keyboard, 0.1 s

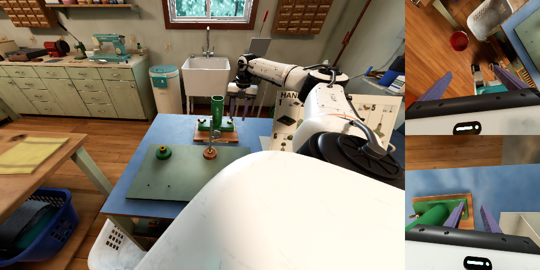R 181 416 639, 0 100 -1, 96 0 -27, 51. L -310 204 -60, 0 100 0, 57 0 82, 128. Base. Head -55 40. Camera 492, 0 64 76, 100 0 0

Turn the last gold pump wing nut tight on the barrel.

R> a1 r3 q2 x1
